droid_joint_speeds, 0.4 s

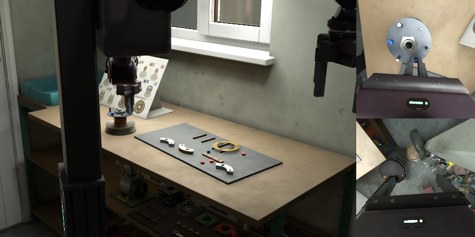R joints 147 4 125 116 31 36 148, 343 -494 1227, 0 0 -100, 0 -100 0, 110. L joints 0 6 79 82 -27 -87 74, 176 614 898, 0 0 -100, 81 58 0, 10. Torso joints 940. Base. Camera -236 -1201 1466, 31 90 -31, 94 -33 0

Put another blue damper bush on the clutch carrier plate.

[0.00, 0.00, 0.00, 0.00, 0.00, 0.00, 0.00, 0.00, -0.01, 0.00, -0.02, -0.03, 0.02, 0.03, 0.02, 0.78, 0.000, 0.000, 0.000, 0.000]
